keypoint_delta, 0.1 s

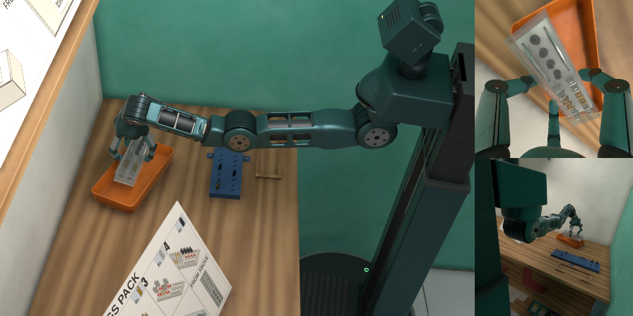R -235 1199 1223, -11 99 3, 28 7 -96, 63, tips 0 -35 150, 45 26 152, -27 16 150. Base. Camera 1292, 4 70 71, 100 -6 0

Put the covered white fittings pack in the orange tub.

R500501500505501485497499514t500505499i475485495m506497498 B500500500
